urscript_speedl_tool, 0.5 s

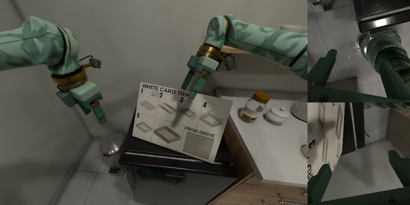R 126 251 366, -39 88 -28, 3 -29 -96, 91. L -187 272 262, 6 100 4, 84 -3 -54, 69. Base. Head 6 40. Camera 624, 0 65 76, 100 0 0

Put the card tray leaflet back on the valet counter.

speedl(in_tool([-0.009, -0.076, -0.023, -0.05, -0.28, 0.52]), a=5) # right
rq_move(44) # right
speedl(in_tool([0.000, 0.000, 0.000, 0.00, 0.00, 0.00]), a=5) # left
rq_move(96) # left
set_base([0.000, 0.000, 0.000])
set_head([0.00, 0.00])
